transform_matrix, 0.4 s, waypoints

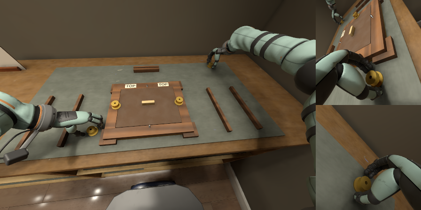R 761 -382 27, 0 0 -100, 100 1 0, 42, tips 13 12 104, 20 67 105, 6 67 105. L 395 199 27, 0 0 -100, -50 86 0, 42, tips 12 -12 104, 20 -67 105, 5 -67 105. Base. Camera 231 -8 377, 58 -8 -81, -9 -100 3
right matrix: -0.011 1.000 0.002 0.761 1.000 0.011 0.005 -0.382 0.005 0.003 -1.000 0.027; gripper: 0.042; thumb: 0.013 0.012 0.104; index: 0.020 0.067 0.105; middle: 0.006 0.067 0.105
left matrix: -0.864 -0.504 -0.003 0.395 -0.504 0.864 0.004 0.199 0.000 0.005 -1.000 0.027; gripper: 0.042; thumb: 0.012 -0.012 0.104; index: 0.020 -0.067 0.105; middle: 0.005 -0.067 0.105
base: 0.000 0.000 0.000

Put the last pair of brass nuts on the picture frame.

right matrix: -0.012 1.000 0.003 0.761 1.000 0.012 0.004 -0.382 0.003 0.003 -1.000 0.027; gripper: 0.033; thumb: 0.013 0.017 0.104; index: 0.020 0.062 0.105; middle: 0.006 0.062 0.105
left matrix: -0.864 -0.504 -0.002 0.395 -0.504 0.864 0.005 0.199 -0.001 0.005 -1.000 0.027; gripper: 0.033; thumb: 0.013 -0.017 0.104; index: 0.020 -0.062 0.105; middle: 0.005 -0.062 0.105
